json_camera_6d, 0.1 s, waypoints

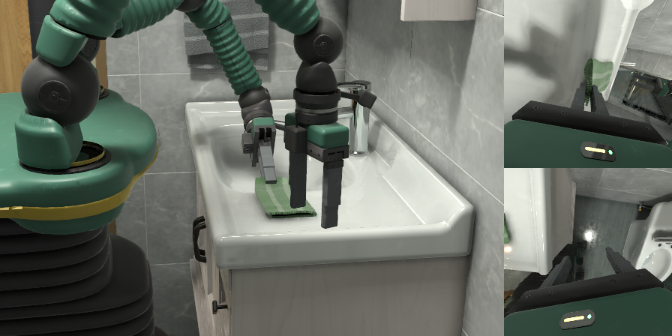R 95 64 1215, 0 95 33, 47 29 -83, 80. L 38 30 1664, 12 73 -67, 7 -68 -73, 13. Base. Camera 1376, 1 -94 -33
{"right": {"position": [0.095, 0.064, 1.215], "rotation": [0.881, -0.151, 0.448, 0.472, 0.290, -0.832], "gripper": 0.080}, "left": {"position": [0.038, 0.030, 1.664], "rotation": [0.990, -0.044, 0.133, 0.068, -0.681, -0.729], "gripper": 0.013}, "base": [0.000, 0.000, 0.000]}

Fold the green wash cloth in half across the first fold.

{"right": {"position": [0.095, 0.064, 1.214], "rotation": [0.881, -0.151, 0.447, 0.472, 0.290, -0.832], "gripper": 0.080}, "left": {"position": [0.038, 0.030, 1.664], "rotation": [0.991, -0.042, 0.130, 0.068, -0.674, -0.736], "gripper": 0.006}, "base": [0.000, 0.000, 0.000]}
